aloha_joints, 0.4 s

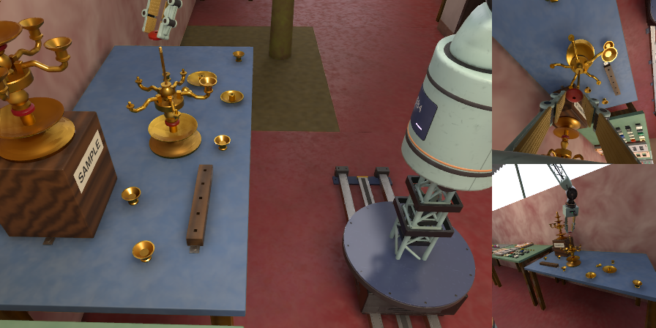R joints 15 37 103 49 37 -108, 870 -66 384, 31 39 -87, -80 59 -2, 45. Torso joints 217. Base. Camera 595 912 784, 3 -74 -67, -100 -4 0
[0.262, 0.654, 1.802, 0.849, 0.650, -1.883, 0.26, 0.217, 0.000, 0.000, 0.000]

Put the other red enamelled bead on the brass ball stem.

[0.260, 0.661, 1.812, 0.867, 0.657, -1.910, 0.20, 0.217, 0.000, 0.000, 0.000]
